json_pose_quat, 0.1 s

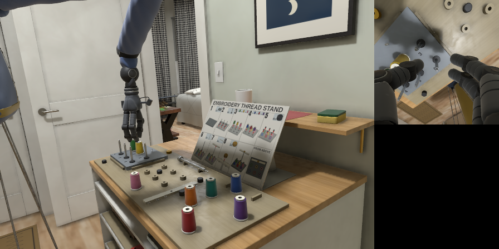R 590 -3 154, -2 -1 -100, -60 -80 2, 46, tips 0 -35 176, 15 34 178, -15 33 178. Camera 343 -1099 422, 40 89 -21, 90 -42 -8
{"arm": {"position": [0.590, -0.003, 0.154], "rotation": [0.010, 0.948, -0.317, -0.009], "gripper": 0.046, "thumb": [0.000, -0.035, 0.176], "index": [0.015, 0.034, 0.178], "middle": [-0.015, 0.033, 0.178]}}

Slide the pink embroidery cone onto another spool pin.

{"arm": {"position": [0.572, -0.054, 0.153], "rotation": [0.012, 0.948, -0.317, -0.009], "index": [0.015, 0.033, 0.178]}}
